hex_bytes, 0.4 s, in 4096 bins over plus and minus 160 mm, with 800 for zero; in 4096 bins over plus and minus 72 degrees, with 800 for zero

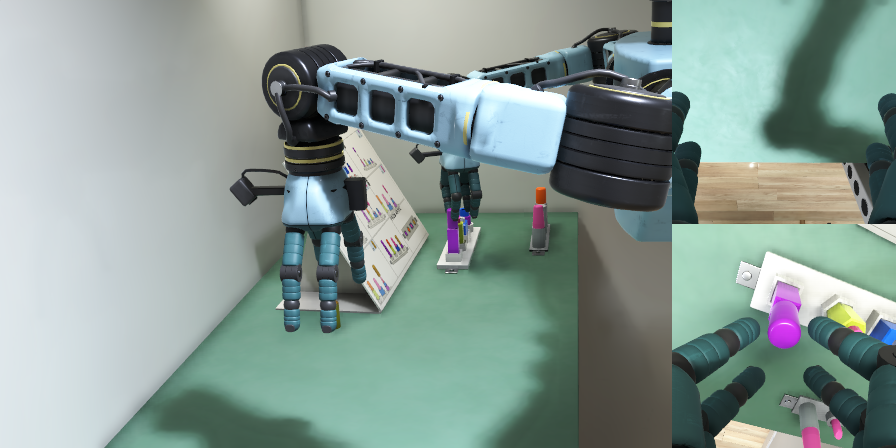R 199 473 1621, 0 100 0, -11 1 99, 29, tips 18 -22 131, 19 23 131, -19 21 131, -19 -21 131. L -36 333 867, 0 100 0, 25 0 97, 112, tips 19 66 131, 19 -66 131, -19 -66 131, -19 66 131. Base. Camera 582, -2 29 96, 100 8 0

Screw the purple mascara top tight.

83D8A1802802804375BE6800800800800800800800800800800800800800800800800800800000800800800800800800800800800800800800800800800
